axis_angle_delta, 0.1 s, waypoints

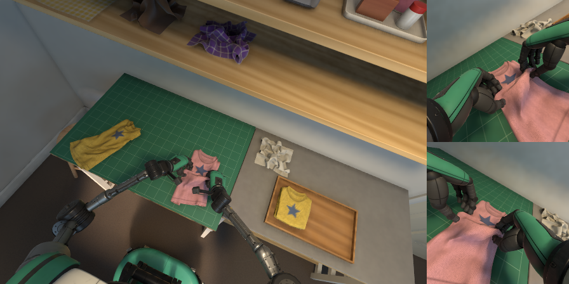R 592 -51 47, 8 30 -95, 98 15 13, 4, tips 17 42 122, 22 61 125, 4 61 125, -12 54 120, -27 57 109. L 591 56 55, 5 -29 -95, -97 19 -11, 23, tips 15 -27 125, 21 -66 125, 4 -66 125, -12 -66 122, -27 -68 110. Base. Camera 265 -93 1007, 48 9 -87, 38 -92 12

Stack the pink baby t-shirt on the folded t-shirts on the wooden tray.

right position: 0.0 0.0 -0.4; rotation: -0.27 -0.40 0.88 0.3; gripper: 0.0; thumb: 0.1 1.8 -0.8; index: -0.1 -1.4 -0.5; middle: 0.1 -0.6 -0.2; ring: 0.0 0.0 0.0; little: 0.0 0.0 0.0
left position: 0.0 0.0 -0.4; gripper: 3.1; thumb: 0.0 0.6 0.0; index: 0.0 -0.6 0.0; middle: 0.0 -0.6 0.0; ring: 0.0 -0.6 0.0; little: 0.0 -0.6 -0.1
base: 0.0 0.0 0.0
